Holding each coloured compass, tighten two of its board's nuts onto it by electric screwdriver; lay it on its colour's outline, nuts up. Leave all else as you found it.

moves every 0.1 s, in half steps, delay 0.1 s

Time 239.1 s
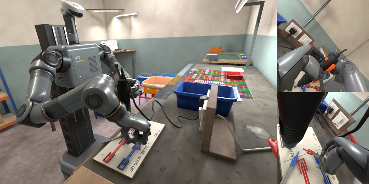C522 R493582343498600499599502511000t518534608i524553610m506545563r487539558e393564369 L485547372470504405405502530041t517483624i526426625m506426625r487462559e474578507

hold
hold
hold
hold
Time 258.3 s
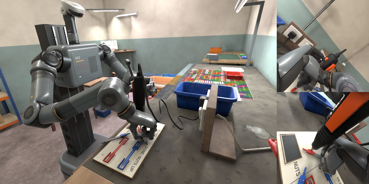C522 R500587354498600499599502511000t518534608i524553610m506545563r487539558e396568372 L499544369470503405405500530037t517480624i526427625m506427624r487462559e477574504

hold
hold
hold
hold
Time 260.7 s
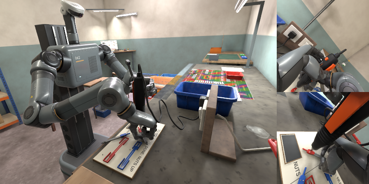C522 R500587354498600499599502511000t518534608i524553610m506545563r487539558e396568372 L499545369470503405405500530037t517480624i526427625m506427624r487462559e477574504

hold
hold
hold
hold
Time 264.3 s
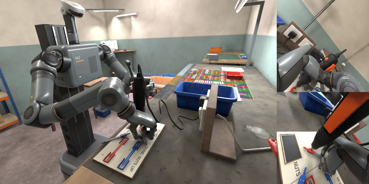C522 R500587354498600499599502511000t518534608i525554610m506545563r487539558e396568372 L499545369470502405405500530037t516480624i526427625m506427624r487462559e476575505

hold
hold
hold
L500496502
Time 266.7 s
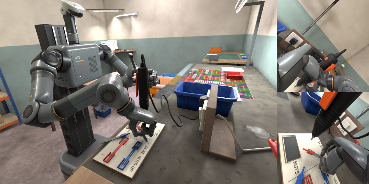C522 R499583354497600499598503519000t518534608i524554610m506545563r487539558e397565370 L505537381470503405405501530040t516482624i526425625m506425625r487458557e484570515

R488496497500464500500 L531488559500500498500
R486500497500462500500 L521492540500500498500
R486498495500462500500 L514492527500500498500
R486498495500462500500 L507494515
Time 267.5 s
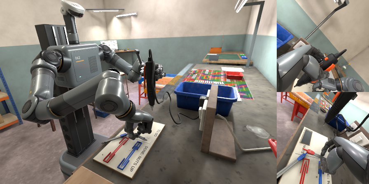C522 R494583352499600498573502568000t518534608i524554610m506545563r487539558e401559367 L510535391470504405405502530040t516482624i526425625m506425625r487458557e488568525

R486498497500462500500
R486498497500460500500
R486498497500460500500
R488500497500462500500
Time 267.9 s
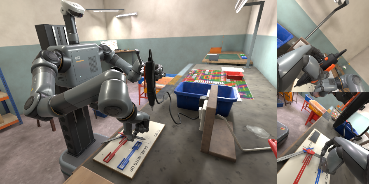C522 R491583351499600498553502585000t518534608i524554610m506545563r487539558e405556367 L510535391470504405405502530040t516482624i526425625m506425625r487458557e488568525

R488500497498462500500e518474496
R488498499498462500500e513462487
R486496497500462500500e509456485
R486498497500462502500e511456489
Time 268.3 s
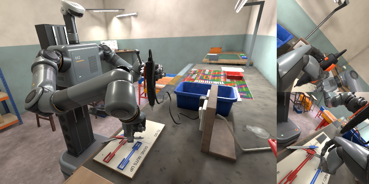C522 R488583350500600498523502597000t518534608i524554610m506545563r487539558e409548365 L510535391470504405405502530040t516482624i526425625m506425625r487458557e488568525

R488500497500462500500e515458491
R488498497500462500500e514460495
R486498497498462500500e514462495
R486498495498462500500e514462497
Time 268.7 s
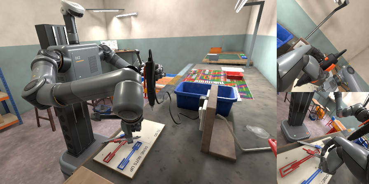C522 R486583350501600498498502600000t518534608i524554610m506545563r487539558e411541364 L510535391470504405405502530040t516482624i526425625m506425625r487458557e488568525

R486498497500462500500e516464499
R488498497500462500500e518466502
R488498497500462500500e514468503 Lt505477495r500499499
R486498497500462500500e516468501
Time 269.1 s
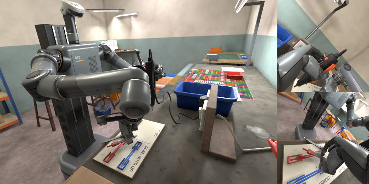C522 R483583348502600498467502594000t518534608i524554610m506545563r487539558e415532363 L510535391470504405405502530040t516482624i526425625m506425625r486458557e488568525

R486498497498462500500e510470501
R486500497498462500500e512470501
R486500497500462500500e510474503
R486498495500462502500e508474505
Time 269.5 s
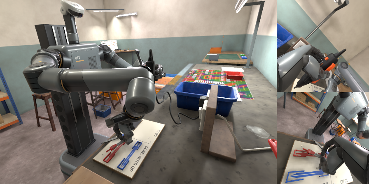C522 R480583347502600499441502581000t518534608i524554610m506545563r487539558e417525364 L510535391470504405405502530040t518482624i526425625m506425625r486457556e488568525

R488498497498462500500e508472503 Le502500500
R490498497498468500500e504476500
R492500499500474500500e502488500 Lt502477495
R494506499500484500500e500498498
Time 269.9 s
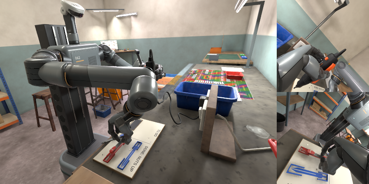C522 R478583347502600499423503564000t518534608i524554610m506545563r487539558e418521364 L510535391470504405405502530040t517482624i526425625m506425625r486457556e488568525

R496512500500492500500
R498510500
hold
hold
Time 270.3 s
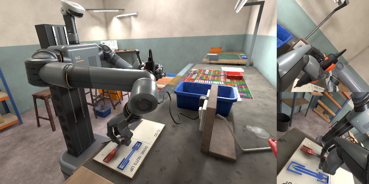C522 R478585347502600499421502561000t518534608i524554610m506545563r487539558e418522364 L510535391470504405405502530040t517482624i526425625m506425625r486457556e488568525

hold
R494498501500498500500
R490498501
R490496501500498500500
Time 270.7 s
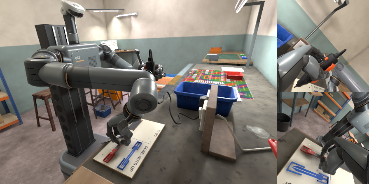C522 R477585347502600499421502561000t518534608i524554610m506545563r487539558e418522364 L510535391470504405405502530040t517482624i526425625m506425625r486457556e488568525

R492496501
hold
hold
hold
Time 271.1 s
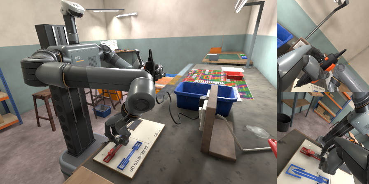C522 R476584347502600499420502560000t518534608i524554610m506545563r487539558e416521363 L510535391470504405405502530040t517482624i526425625m506425625r486457556e488568525

R498502502
R496504504
R494506503
R494506503500498500500
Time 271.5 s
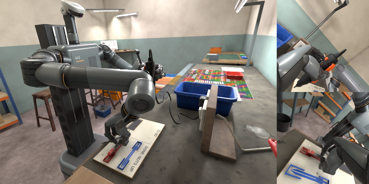C522 R475585347502600499420502560000t518534608i524554610m506545563r487539558e416521363 L510535391470504405405502530040t517482624i526425625m506425625r486457556e488568525

R496506504
hold
R500498500
R500498500
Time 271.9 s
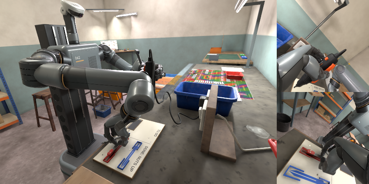C522 R475586348502600499420502560000t518534608i524553609m506545563r487539558e415522362 L510535391470504405405502530040t517482624i526425625m506425625r486457556e488568525

hold
hold
hold
hold
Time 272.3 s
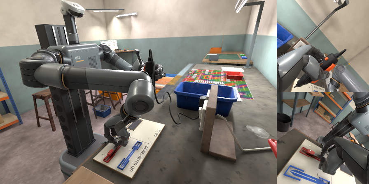C522 R475586348502600499420502560000t518534608i524553610m506545563r487539558e415522362 L510535391470504405405502530040t517482624i526425625m506425625r486457556e488568525

hold
R500496500
R502496500500502500500
R504498498500506500500
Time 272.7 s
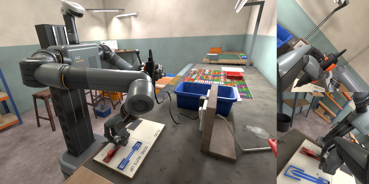C522 R475586347502600499420502560000t518534608i524553610m506545563r487539558e416522363 L510535391470504405405502530040t517482624i526425625m506425625r486457556e488568525

hold
R502498498500504500500
R502498500
hold
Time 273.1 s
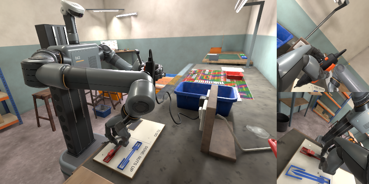C522 R476586347502600499422502563000t518534608i524553610m506545563r487539558e416522363 L510535391470504405405502530040t517482624i526425625m506425625r486457556e488568525

hold
hold
hold
R498500502
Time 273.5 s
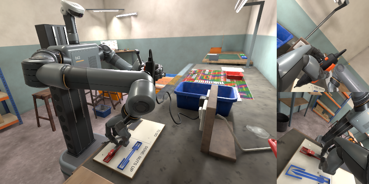C522 R476586347502600499422502563000t518534608i524553610m506545563r487539558e416522363 L510535391470504405405502530040t517482624i526425625m506425625r486457556e488568525

R498502502498498500500
hold
R500502500
R500504500
